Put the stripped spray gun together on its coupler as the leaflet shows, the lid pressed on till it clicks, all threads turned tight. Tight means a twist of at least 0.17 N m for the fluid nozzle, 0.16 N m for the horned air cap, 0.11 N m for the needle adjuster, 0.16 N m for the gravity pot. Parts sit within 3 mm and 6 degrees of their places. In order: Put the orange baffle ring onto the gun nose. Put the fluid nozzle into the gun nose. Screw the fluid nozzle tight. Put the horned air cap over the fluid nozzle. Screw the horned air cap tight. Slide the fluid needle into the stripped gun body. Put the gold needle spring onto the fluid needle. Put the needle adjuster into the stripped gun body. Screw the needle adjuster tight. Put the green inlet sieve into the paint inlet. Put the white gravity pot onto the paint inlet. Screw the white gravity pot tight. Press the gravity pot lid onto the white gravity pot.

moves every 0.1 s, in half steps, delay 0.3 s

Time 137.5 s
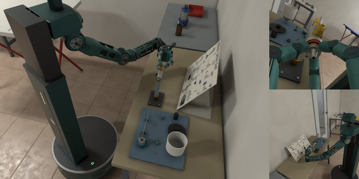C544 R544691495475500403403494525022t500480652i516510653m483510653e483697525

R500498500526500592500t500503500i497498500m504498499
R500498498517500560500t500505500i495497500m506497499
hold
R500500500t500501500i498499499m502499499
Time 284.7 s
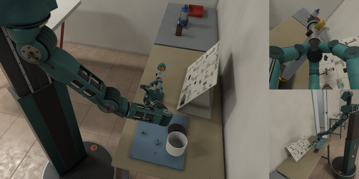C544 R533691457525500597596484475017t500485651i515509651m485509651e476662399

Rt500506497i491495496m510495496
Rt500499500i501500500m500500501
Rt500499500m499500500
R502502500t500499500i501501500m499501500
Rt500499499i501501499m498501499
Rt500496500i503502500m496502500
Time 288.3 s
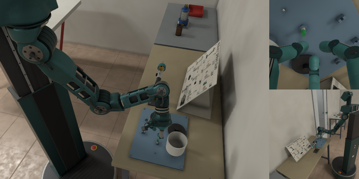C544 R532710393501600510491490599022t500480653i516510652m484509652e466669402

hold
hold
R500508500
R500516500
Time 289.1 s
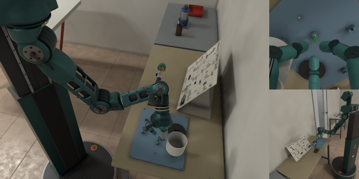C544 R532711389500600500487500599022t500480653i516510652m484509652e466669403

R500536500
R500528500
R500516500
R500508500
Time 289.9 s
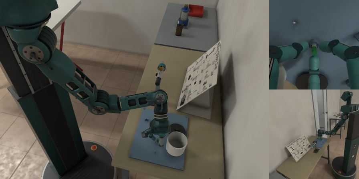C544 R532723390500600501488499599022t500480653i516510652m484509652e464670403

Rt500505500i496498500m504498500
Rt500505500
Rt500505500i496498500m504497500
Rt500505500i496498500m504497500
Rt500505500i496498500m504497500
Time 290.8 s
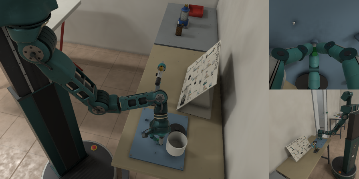C544 R532723390500600501488499599007t500489653i511506653m490506653e464670403

hold
R500498500
R500494500
R500486500
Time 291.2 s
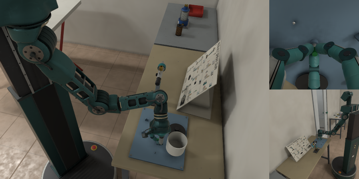C544 R532723390500600501488499599005t500490653i510506652m491505652e464670403

R500480500
R500472500
R500466500
R500458500
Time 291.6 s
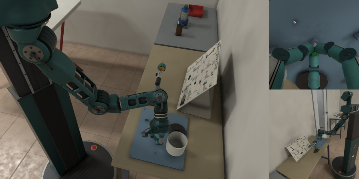C544 R532721390500600501488499599005t500490653i510506652m491505652e464670403

R500456500
R500462500
R500474500
hold
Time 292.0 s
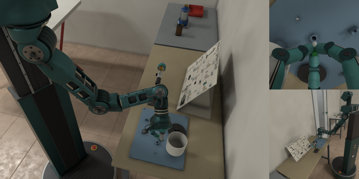C544 R532713390501600501488499599005t500490653i510506652m491505652e465670403

hold
hold
R500496510500496502500
R502490523498492502500
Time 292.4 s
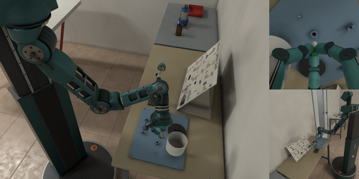C544 R532709390501600501488499599005t500490653i510506652m491505652e466669403

R506482544498488502500
R509476561500484502500
R514468580499478504500
R517464595499474504500
R524460604501470504500
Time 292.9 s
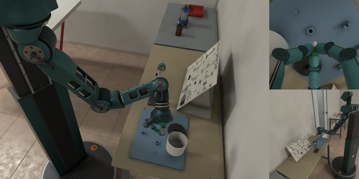C544 R532707394499600500483500599005t500490653i510506652m491505652e467668405

R525458606502468502500
R528454605502468500500
R528452603502468500500
R528446601502466498500
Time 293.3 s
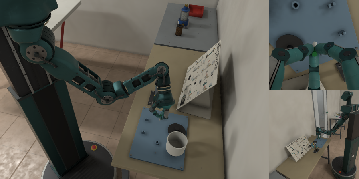C544 R535700413497600499466500594005t500490653i510506652m491505652e471664413

R529444599503468496500
R525442598501468494500
R521440597501468494500i493496496
R514442600501468494500
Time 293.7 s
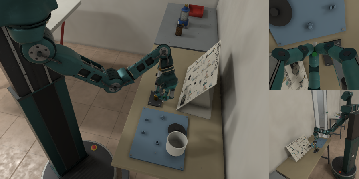C544 R541690434497600499445499583005t500490653i510506652m491505652e477656425

R508446601503468496500
R496456601502468498500
R486464597502470500500
R480476588502474500500
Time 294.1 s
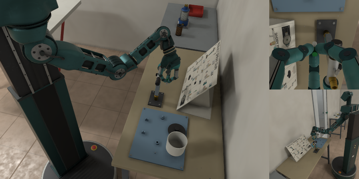C544 R546678455501600499427501569005t500490653i510506652m491505652e480646436

R481486572500478500500
R483496550500484502500
R488498532502490502500
R493500515
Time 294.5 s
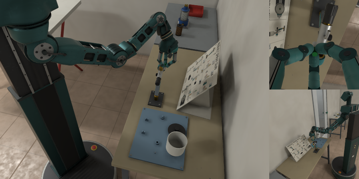C544 R543670475501600500415501552005t500490653i510506652m491505652e480638446

hold
hold
R500502498
R500506498
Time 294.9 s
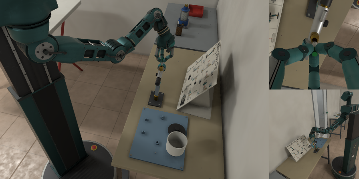C544 R541670482500600500410500545005t500490653i510506652m491505652e478636450

R500512498
R500518500
R500522500
R498522500
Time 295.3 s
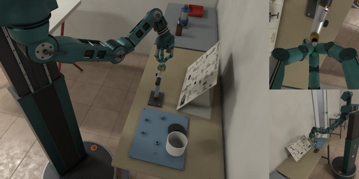C544 R541671482500600500411500545005t500490653i510506652m491505652e478636450

R500522500
R500520500
R500518498
R500514498
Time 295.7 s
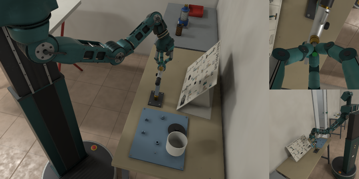C544 R540675482500600500411500545005t500490653i510506652m491505652e478638449

R500510500
hold
hold
hold
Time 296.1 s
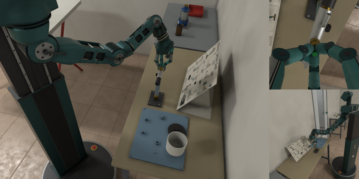C544 R541678482500600500411500545005t500490653i510506652m491505652e477639448

Rt500505497i495496497m506497497
Rt500502499i498499499m502499499
Rt500499500i501500500m499500500
Rt500499500i501501500m499501500
Rt500498500i502501500m498501500
Rt500497500i502501500m498501500
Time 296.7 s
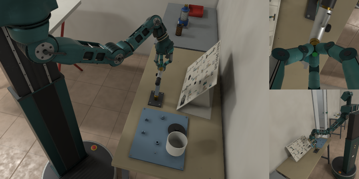C544 R541679482500600500411500545005t500490652i510506652m491505652e477639448

Rt500494500i504502500m496502500
hold
Ri502501500
hold
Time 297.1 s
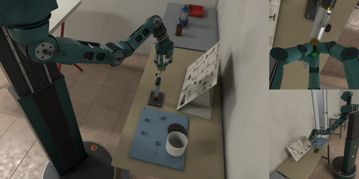C544 R541679482500600500411500545010t500488653i512507652m489507652e477639448

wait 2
R500498500
R500494500
R500490498t500497500i502501500m497502500
R501482494t500495500i504502500m495503500
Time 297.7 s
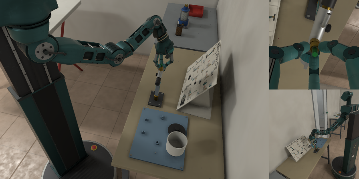C544 R541679482500600500411500545018t500483653i515509652m485508652e477639448

R504472489500502500500t500498500i502501500m498501500
R513464476500504500500t500494500i506503500m494503500
R520464459502508500500t500490500i510506500m491505500
R526474438502512502500t500485500i514508500m486508500
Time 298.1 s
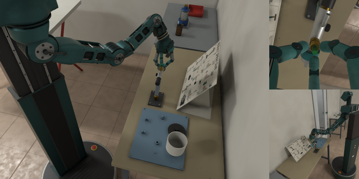C544 R541676482500600500411500545024t500479653i517510652m482510652e477639448

R527484421502514502500t500483500i515509500m485509500
R525500409499516504500t500483500i516509500m484509500
R520512404497516504500t500483500i516509500m484509500
R514522403497514506500t500483500i516509500m484509500
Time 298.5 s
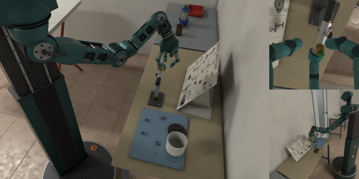C544 R545670472499600501414499551049t500467653i528516652m472516653e481638445

R510526402497514506500t500486500i513507500m487508500
R508530402497514506500
R506530401497514504500
R503530403497514504500
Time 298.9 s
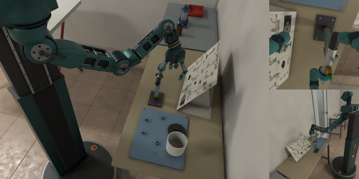C544 R549673452496600501420497560094t500444653i548527653m453527653e484642435

R504528401497514504500
R504526401498516502500
R504522401498516500500
R502520401498514498500
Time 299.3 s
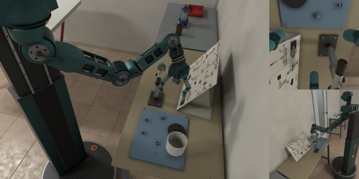C544 R550679432493600500426495567105t500439653i553530652m447531653e485648425

R502516399500514498500
R502514399501514496500
R502510399499514494500
R498512400499514494500
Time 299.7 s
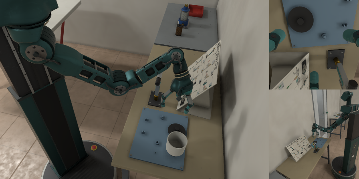C544 R551683412494600500434496575106t500439653i553530652m447531653e484652414

R496512402499514496500
R494512411499514496500
R493512426499510496500
R491510448499508496500
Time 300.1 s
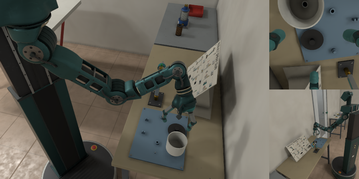C544 R551686391497600501442498581106t500439653i553530652m447531653e483655404

R494506466
R497502483
hold
hold
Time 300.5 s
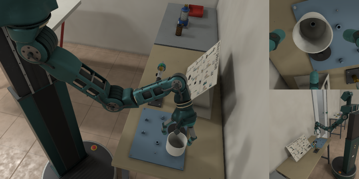C544 R550688377500600500448500585106t500439653i553530652m447531653e481657396

hold
R500506500
R500512500
R500524502
R502534502500502500500
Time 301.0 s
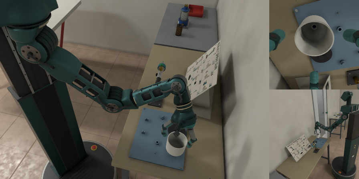C544 R550688375500600500448500585106t500439653i553530652m447531653e481657395

R500544502
R500546500
R500546500
R500542500
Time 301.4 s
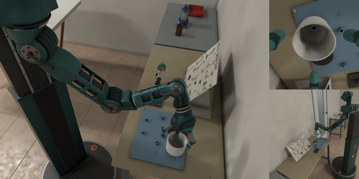C544 R550694376500600500448500586106t500439653i553530652m447531653e480658395

R500534500
R500524500
R500514500
R500508500
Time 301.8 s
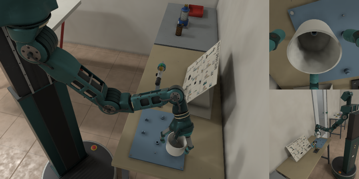C544 R550703376499600500449500586106t500439653i553530652m447531653e477660396

R500504500
hold
hold
Rt500505500i498499500m502499500
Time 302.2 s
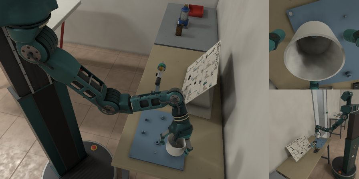C544 R550706376500600500449500586106t500439653i553530652m447531653e477661396

Rt500507500i496497500m504498500
hold
Rt500502500i496497500m504498500
Ri496497500m504498500
Ri496497500m504498500
Rt500501500i496497500m504498500
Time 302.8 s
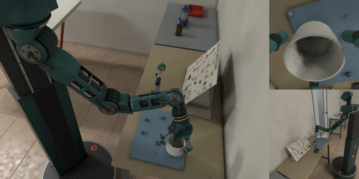C544 R550706376500600500449500586097t500445653i550529652m450529653e477661396

Rt500503500i496497500m504498500
Rt500504500i496497500m504498500
Rt500504500i496497500m504498500
Rt500505500i496498500m504498500
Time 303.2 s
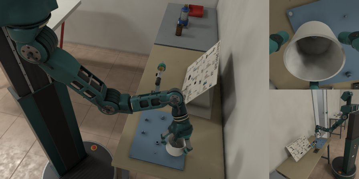C544 R550706376500600500449500586090t500445653i545526652m454527653e477661396

Rt500502500i498499500m502499500
Rt500506499i492495499m508495499
Rt500510498i486492497m514492497
Rt500512498i484491497m515491497
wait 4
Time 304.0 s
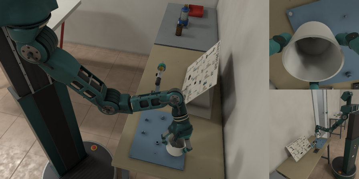C544 R550706376500600500449500586080t500450652i541524652m458524652e477661396

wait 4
R500494500
R500488500
R500478500
R500468500
R500456500
R500448500
R498448500
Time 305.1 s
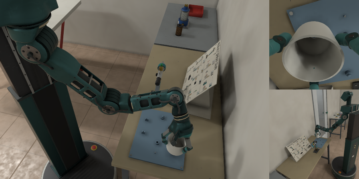C544 R550704376500600500449500586080t500450652i541524652m458524652e477661396

R498452500
R500462500
R500472498
R500486500
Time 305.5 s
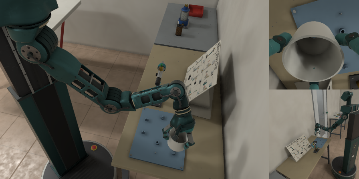C544 R550694376500600500449500586080t500450652i541524652m458524652e479659396

hold
hold
hold
R502494513500496500500
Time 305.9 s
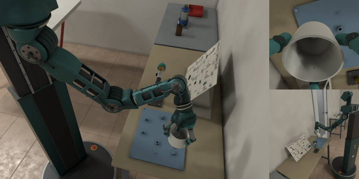C544 R550689376500600500449500586080t500450652i541524652m458524652e481657395

R503488527500490502500
R505480550499482504500
R506474570501476504500
R505468592501470504500
R505464609503464507500
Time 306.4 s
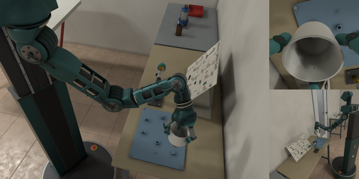C544 R550687378499600500446500584080t500450652i541524652m458524652e481657397

R505458619503460507500
R502456620503460505500
R499456620502460502500
R497454619502458500500
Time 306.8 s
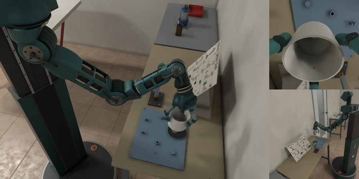C544 R551681396496600500430497571080t500450652i541524652m458524652e483655404

R495450617502458500500
R493448617500458498500
R491446614501458496500
R489444614501458496500
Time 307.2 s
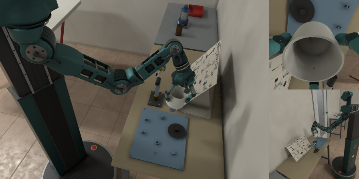C544 R551672421494600499412495548080t500450652i541524652m458524652e486650416

R485444613503458496500
R481448614503458494500
R478454612503458494500
R472460611505460497500
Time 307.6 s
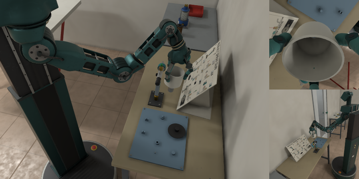C544 R549662444496600497402497519080t500450652i541524652m458524652e486644428

R472470599505466497500
R475480581504472499500
R479488557504480499500
R485492536504488501500
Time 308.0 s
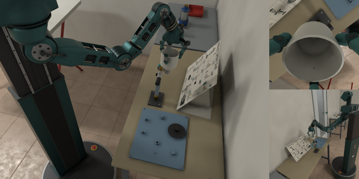C544 R545652468500600498401499489080t500450652i541524652m458524652e485637440

R491498517502494500500
hold
hold
hold
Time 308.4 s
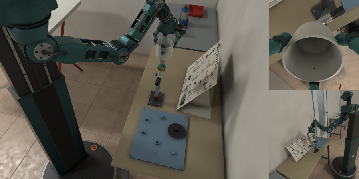C544 R540649481500600501403501474080t500450652i541524652m458524652e483634446

hold
R500502500
R500506500
R500512500
R500518498
R500524498
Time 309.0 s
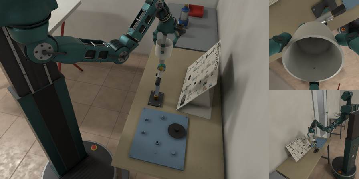C544 R540649482500600501404501473080t500450652i541524652m458524652e482634446

R500524500
R500524500
R498522500
R500518500
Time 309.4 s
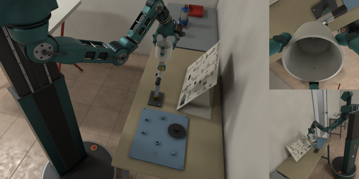C544 R540653482500600501404501473080t500450652i541524652m458524652e482636445

R500514500
R500510500
hold
R500504500
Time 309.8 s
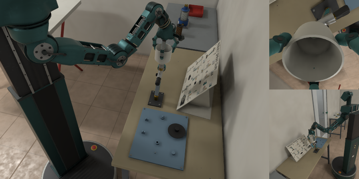C544 R540658482500600501404501473080t500450652i541524652m458524652e480639445

hold
hold
R500504500500538500500
R500504500500576500500t500510499i487493498m513493498
R500504502500594500500t500509499m513493498
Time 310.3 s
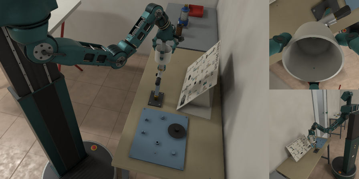C544 R540659482501600501404501473080t500450652i541524652m458524652e480640444

R500502502500596500500m513494498
R500502502500598500500i488493498m512494498
R502504502498598500500t500509499m512494498
R502502502498596502500
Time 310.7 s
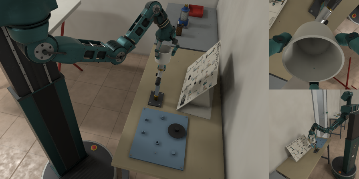C544 R540659482501600501403501523080t500450652i541524652m458524652e479636448

R502502502500588502500t500506500i491495499m509495499
R502502500500556500500t500502500i497498500m503499500
R504500499500522500500t500499500i501500500m499500500
Rt500499500m499501500
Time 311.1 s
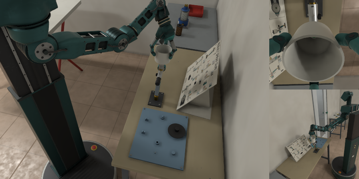C544 R540659482501600500439500579080t500450652i541524652m458524652e482624454

R502500498500492502500t500498500i501501500m498501500
R502500500500458502500t500497500i501501500m498501500
R502500500502420500500t500498500m498501500
R498500498500394500500
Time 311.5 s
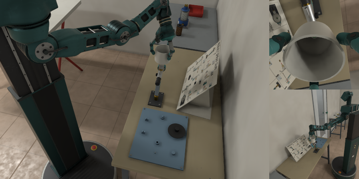C544 R540659482501600500453500588084t500449652i543525652m457525652e484616455

R498498498500386498500t500501500
R498500498500384498500
R500500498500388500500t500502500i499499500m502499500
R502500498500424500500t500505500i496497500m504497500
